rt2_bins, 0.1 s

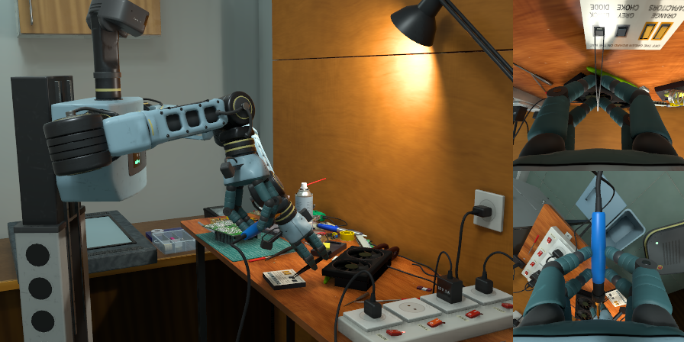R 417 -354 225, 20 -17 -97, -92 31 -25, 13, tips 18 -14 131, 19 15 130, -19 15 130, -19 -15 130. L 558 -71 62, 55 17 -82, -29 96 0, 3, tips 19 10 131, 19 -10 132, -19 -9 131, -19 7 131. Base. Camera 437 -1431 517, -2 98 -17, 100 1 -1

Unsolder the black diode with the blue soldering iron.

0 128 128 128 128 128 128 255 128 128 128 128 128 128 128 128 128 128 128 128 128 128 128 128 128 128 255 128 128 128 128 128 128 128 128 128 128 128 128 128 128 128
